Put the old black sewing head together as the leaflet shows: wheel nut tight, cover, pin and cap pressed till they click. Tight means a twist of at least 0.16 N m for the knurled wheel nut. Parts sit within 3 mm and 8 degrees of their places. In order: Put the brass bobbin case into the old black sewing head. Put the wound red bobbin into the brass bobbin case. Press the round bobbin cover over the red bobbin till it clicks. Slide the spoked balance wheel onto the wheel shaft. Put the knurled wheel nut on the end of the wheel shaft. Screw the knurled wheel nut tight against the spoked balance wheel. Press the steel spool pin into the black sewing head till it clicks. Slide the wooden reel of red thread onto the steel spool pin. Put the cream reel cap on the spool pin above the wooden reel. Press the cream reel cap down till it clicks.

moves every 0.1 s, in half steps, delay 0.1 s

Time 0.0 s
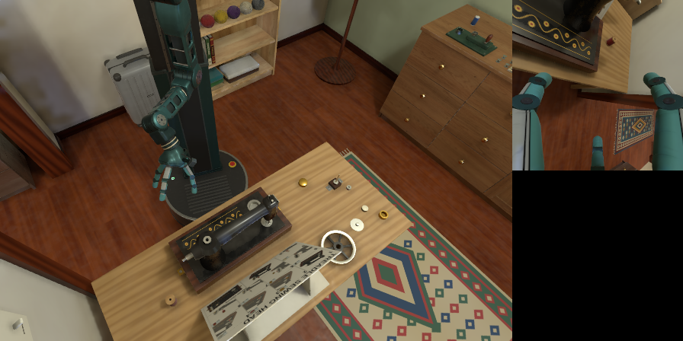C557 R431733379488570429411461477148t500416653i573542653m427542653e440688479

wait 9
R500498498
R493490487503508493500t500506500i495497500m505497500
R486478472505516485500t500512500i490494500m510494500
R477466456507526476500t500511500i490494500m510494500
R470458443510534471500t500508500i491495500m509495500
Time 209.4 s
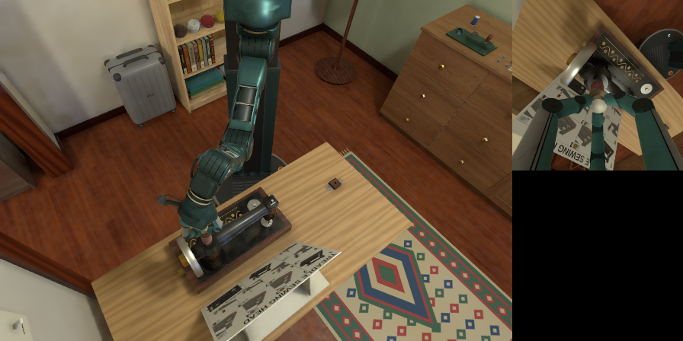C557 R468699329500600499568501573021t500482652i517510651m484509651e495684392

R504522499
R504518501
R502512502
R502508500t500505498i493495496m507495496
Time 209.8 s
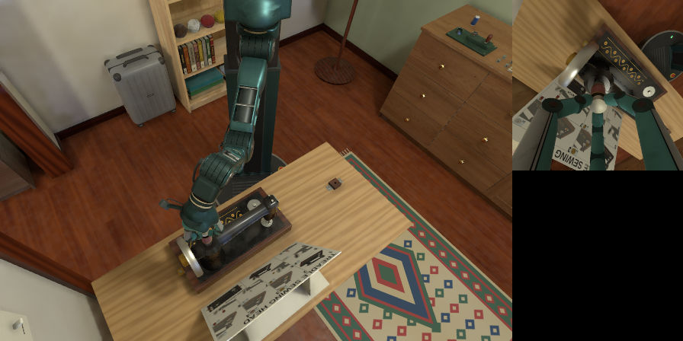C557 R468702329499600499568502573021t500482652i517510651m484509651e495686393

Rt500504499i495496498m505496498
Ri495496498m505495498
Rt500503499i496497498m504496498
Rt500501499i498499499m502499499
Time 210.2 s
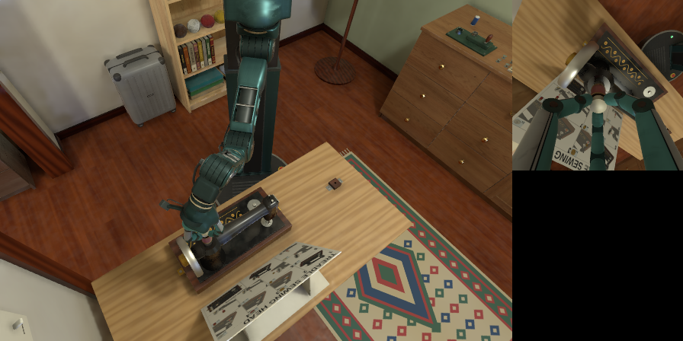C557 R468702329499600499568502573022t500482652i517510652m483510652e495686393

Rt500500499i500500499m500500499
Rt500499500i501500500m499500500
R502500502t500498500i501501500m499501500
R502486502502498498500t500497500i502501500m498501500
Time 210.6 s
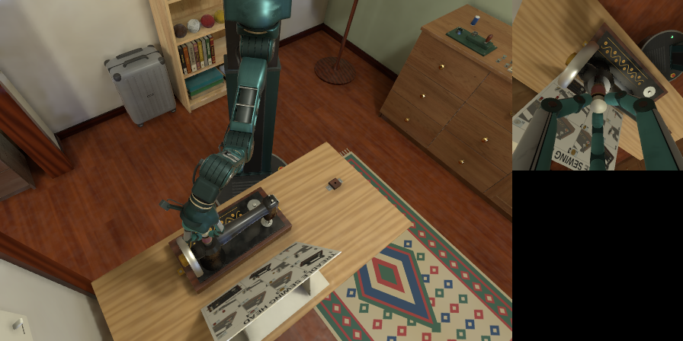C557 R468702329499600499568502573025t500480652i519511652m482511652e495686393

R503472504t500494500i504502500m496502500
R503474504502500498500
R504484501t500496501i503501501
Rm498501501
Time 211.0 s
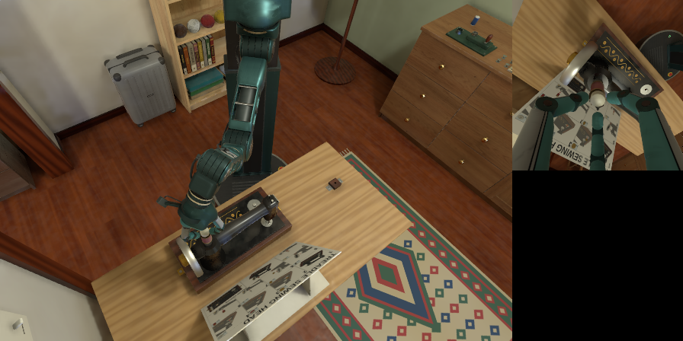C557 R468697329501600499568500574034t500475652i522513652m478513652e494683392

hold
hold
Rt500504500i498499500m502499500
Rt500509500i493496500m507496500
Rt500513500i490494500m511494500
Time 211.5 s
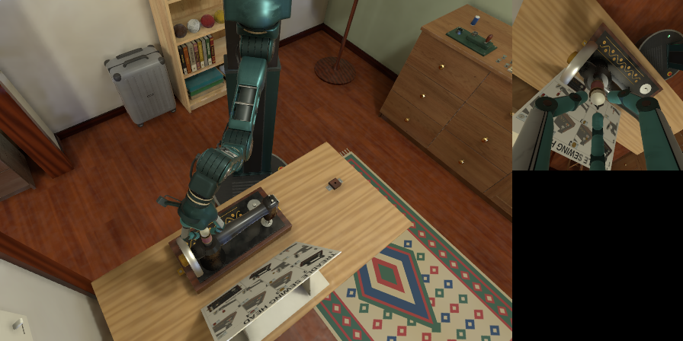C557 R468697329501600500568500574033t500476653i522513652m478513653e494683392

Rt500511500i489494500m511494500
Ri495497500m505497500
Ri495497500m504498500
Rt500507497i493496496m508495496
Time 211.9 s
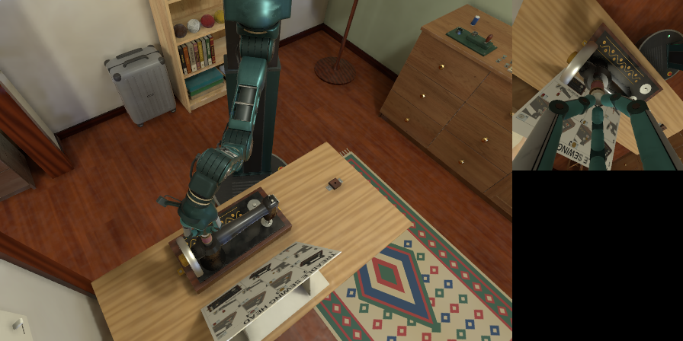C557 R468697329501600500568500574009t500488653i512507653m488507653e494683392

Rt500501500i498499500m502499500
hold
hold
R502508502t500499500
R502514502
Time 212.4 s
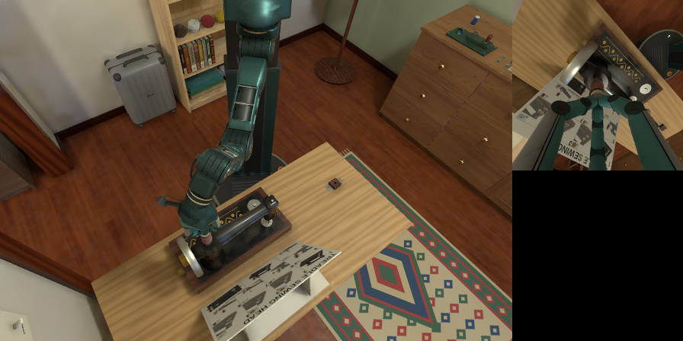C557 R468697329501600500568500574005t500490653i510506653m491505653e494683392

R502516500
R502514500
R502522500
R502528500
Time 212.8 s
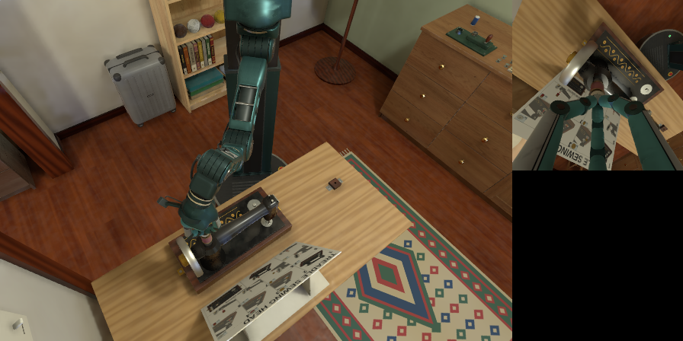C557 R468698329501600499567501574005t500489652i510506653m491505652e494684392

R502536500
R502542498i499500500
hold
hold
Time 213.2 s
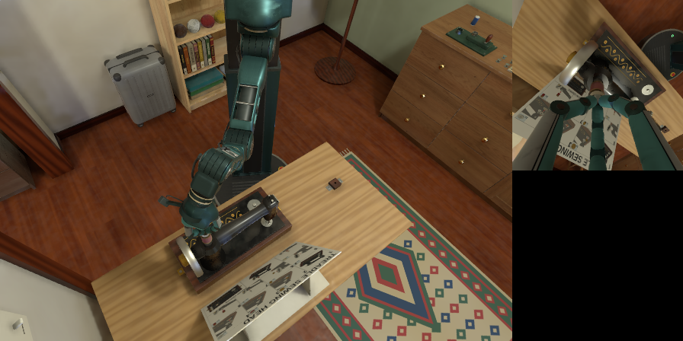C557 R469699330500600497568502574005t500489652i510506652m491505652e494685393

R499530496
R499518496
R499506496
R499496496
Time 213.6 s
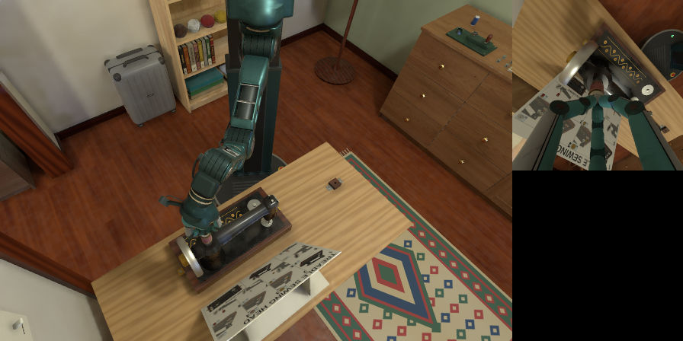C557 R469699330500600498567501574005t500489653i510506653m491505652e494684392

hold
R504498501
hold
R509500504
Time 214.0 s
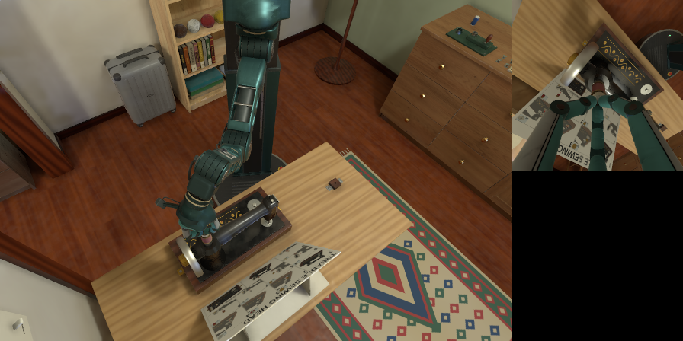C557 R468698329501600500568500574006t500489652i509505653m490506653e494683392

hold
hold
R499504496
R500502498
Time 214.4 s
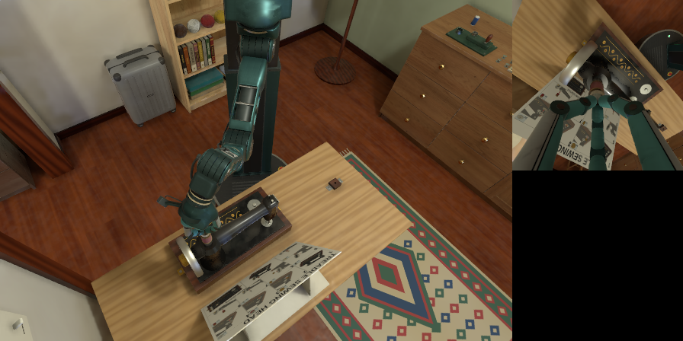C557 R468698329501600500568500574005t500489652i509505653m490506653e494683392

hold
hold
hold
hold
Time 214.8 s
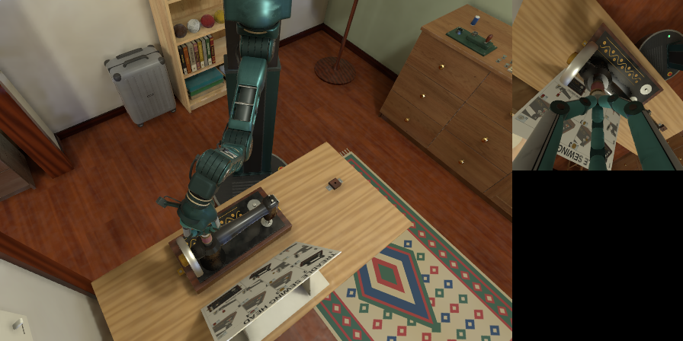C557 R468698329501600500568500574005t500489652i509505653m490506653e494683392

Rt500495500i505503500m496502499
Rt500489500i510506500m491505499
Rt500486500i512507500m488507500
hold
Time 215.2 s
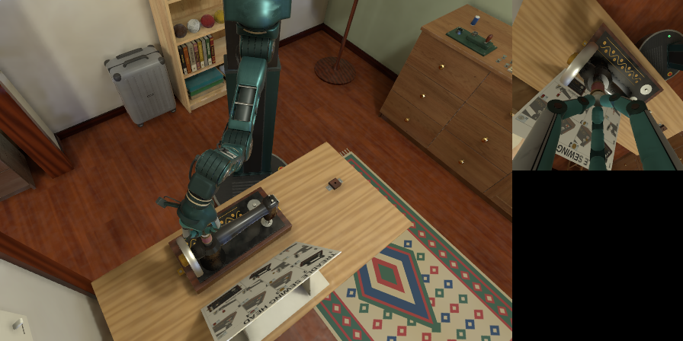C557 R468698329501600500568500574019t500482652i515509652m485509652e494683392

hold
hold
hold
hold
R502510502
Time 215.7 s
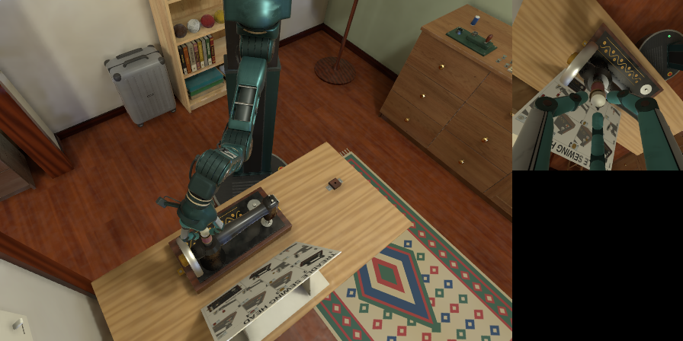C557 R468698329501600500568500574035t500474652i522513653m478513653e494683392

R502518500
R502524500
R504524499
R504518501
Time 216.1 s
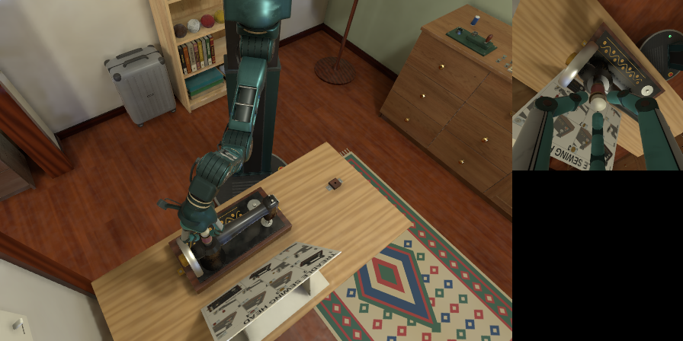C557 R468702329501600500568500574035t500474652i522513653m478513653e494685393

hold
hold
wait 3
R504500501
hold
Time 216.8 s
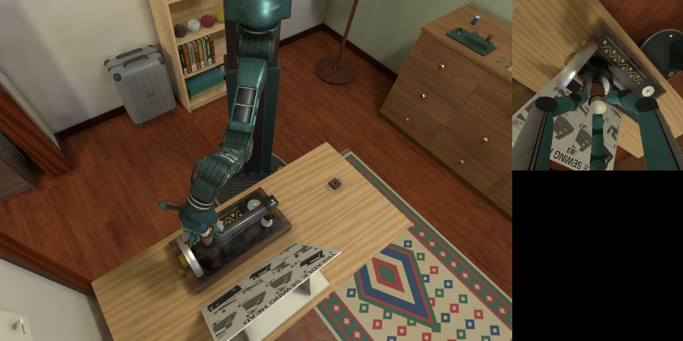C557 R468703329501600500568500574035t500474652i522513653m478513653e494686393

hold
hold
Rt500505500i495497500m505497500
hold
Rt500505500m505497500
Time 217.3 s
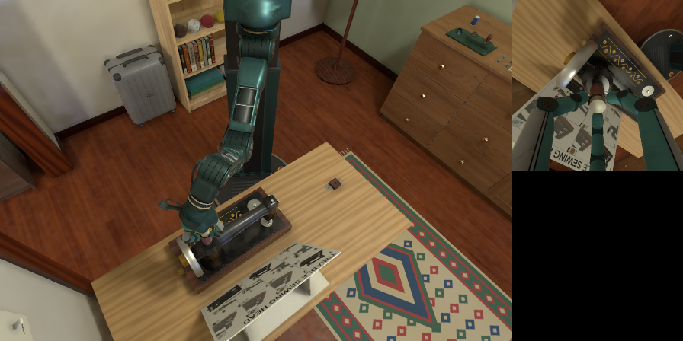C557 R468702329501600500568500574027t500478652i519511653m481511653e494686393

Rt500505500i495497500m505497500
Rt500505500i495497500m501500499
Rt500501499i498499499m503498498
Rt500504497i494496496m508495496
Rt500508496i490494494m513493494
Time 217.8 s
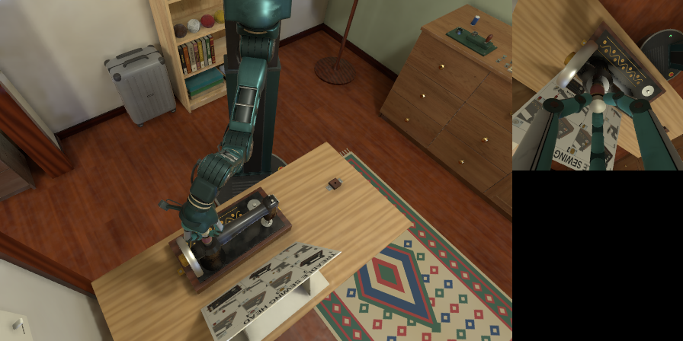C557 R468702329501600500568500574023t500481653i516509653m482510653e494686393

R502498502
R502496502t500507497
Rm511494495
Rt500508497i489494494m512493494
Rt500509496i487493493m514492493
Rt500510495i486492492m515491492
Rt500507497i489494495m511493495
Rt500502499i496498498m504498498
R502496502t500499500i501500500m499500500
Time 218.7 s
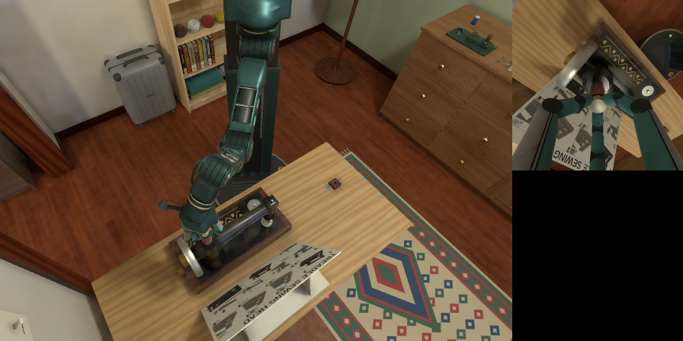C557 R468702329501600500568500574021t500482652i516509652m483510653e494686393

Rt500499500i501501500m499501500
R502496502t500498500i501501500m499501500
R502480502t500497500i502501500m499501500
R503460504498500500500t500494500i505503500m496502499
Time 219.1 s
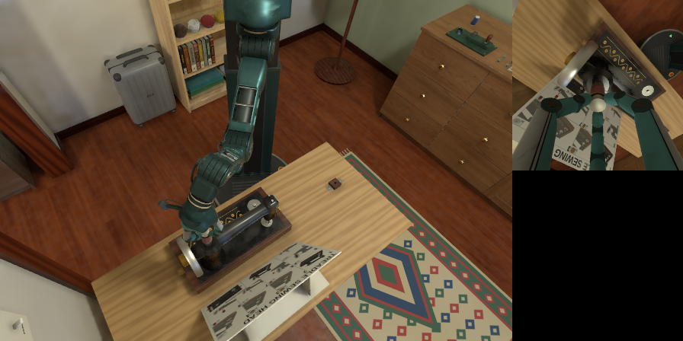C557 R468701329501600499568500574026t500480652i518510653m481511653e494685393

R508444517487500505500t500489500i509505499m491505499
R513438534471500508500t500485500i513507499m488507499
R516440548462500512500t500483500i515509500m485508500
R517444552458500513500
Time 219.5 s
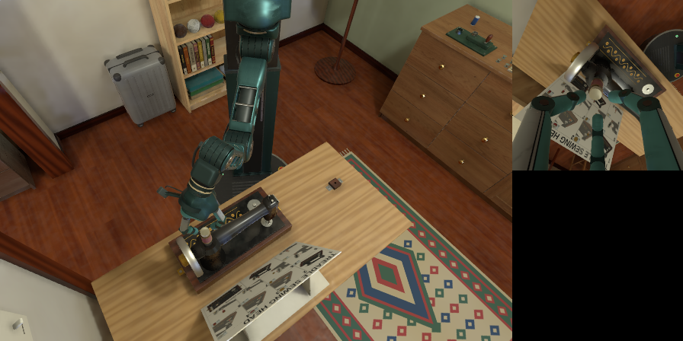C557 R469689333497599485567513573051t500465652i528516652m471517652e495689394

R516458546463500510500
R513470534471500508500
R508484519485500505500
hold
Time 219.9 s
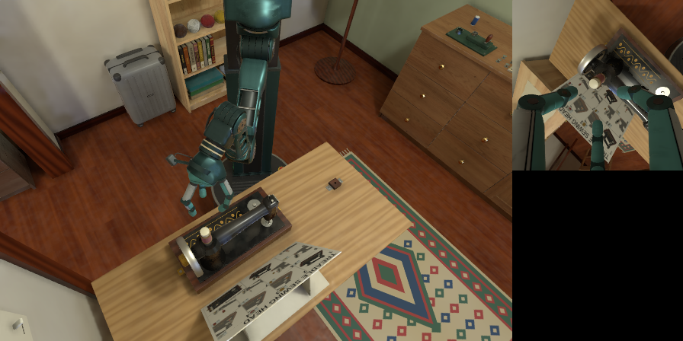C557 R471680341490592461566535566069t500457652i537521652m463521652e497696398

R504502499500500500500
hold
hold
hold
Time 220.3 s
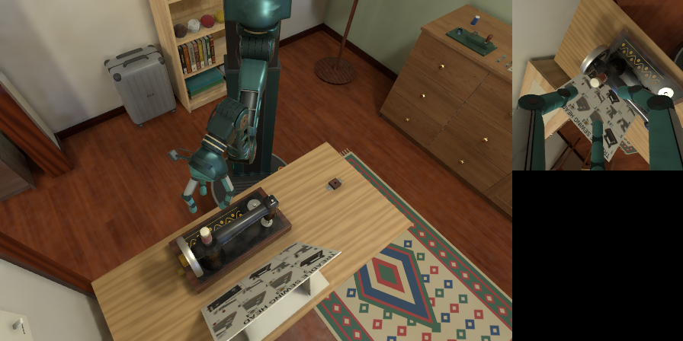C557 R471680342490591460566536566069t500456652i537521652m463521652e497696398

hold
hold
hold
hold
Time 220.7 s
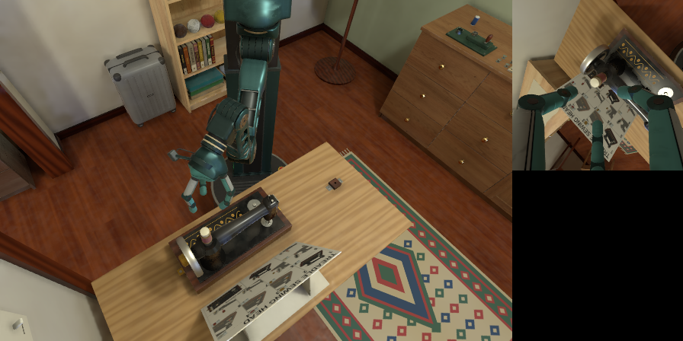C557 R471680342490591460566536566069t500456652i537521652m463521652e497696398

done
